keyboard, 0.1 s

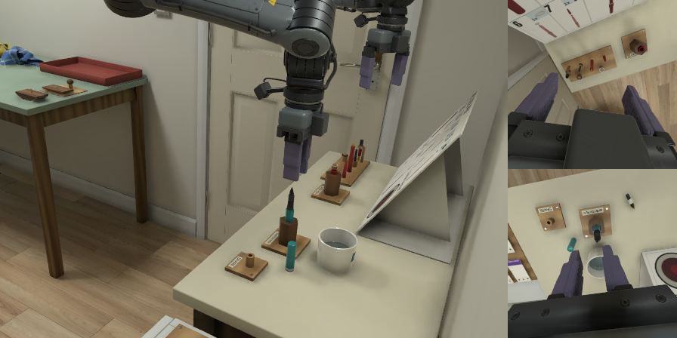R 98 343 760, 0 100 -1, 46 1 89, 30. L 326 245 1094, 0 100 0, -87 0 -50, 94. Base. Camera 518, 3 41 91, 100 -6 0

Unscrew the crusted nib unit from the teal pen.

R> a1 f7 w4 e11 x3
